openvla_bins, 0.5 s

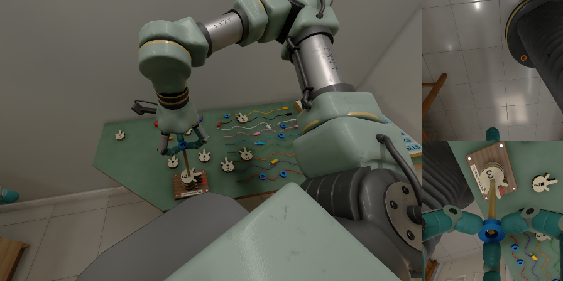R -74 16 456, -1 64 77, 64 -58 50, 21, tips 0 -19 132, 16 8 132, -16 8 132. L -381 122 232, 0 64 77, 83 -43 36, 142, tips 0 82 147, 71 -41 147, -71 -41 147. Base. Head -34 50. Camera 597, 0 -64 -77

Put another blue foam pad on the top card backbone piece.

129 136 139 143 138 122 30 128 128 128 128 128 128 128 128 128 128 128 128 128 128 128 255 128 128 128 128 128 128 128 128 128 128 128 128 128 128
